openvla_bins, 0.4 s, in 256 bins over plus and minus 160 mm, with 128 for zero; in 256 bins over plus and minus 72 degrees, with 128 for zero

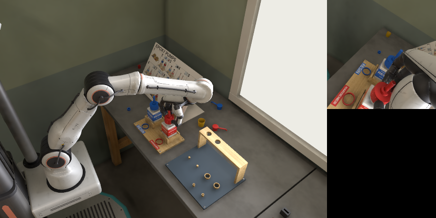R 26 53 1393, -13 76 63, -61 -56 56, 23, tips 23 35 155, 24 96 156, 9 62 97, -14 57 86, -30 56 77. Base. Camera 1942, -1 -73 -68

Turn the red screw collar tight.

128 127 128 128 179 175 15 128 128 128 128 128 128 128 128 125 128 129 125 127 129 126 128 128 128
